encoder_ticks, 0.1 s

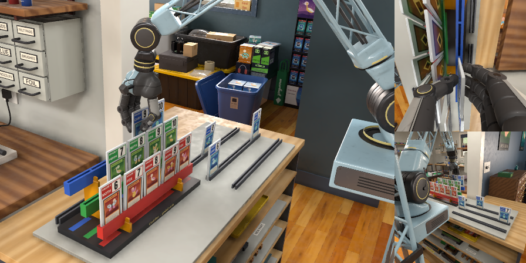R joints -18 35 5 92 -7 50 32, 748 263 247, 8 -1 -100, 99 -10 8, 3, tips 0 -15 176, 30 11 178, 0 12 178, -30 12 178. Torso joints 583. Base. Camera 92 1245 743, 39 -83 -40, -89 -45 5
1840,2443,2104,3090,1972,2615,2416,3,0,-15,176,30,11,178,0,12,178,-30,12,178,583,0,0,2048

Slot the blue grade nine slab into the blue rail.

1839,2444,2104,3089,1971,2615,2416,6,0,-17,176,30,13,178,0,14,178,-30,15,178,583,0,0,2048
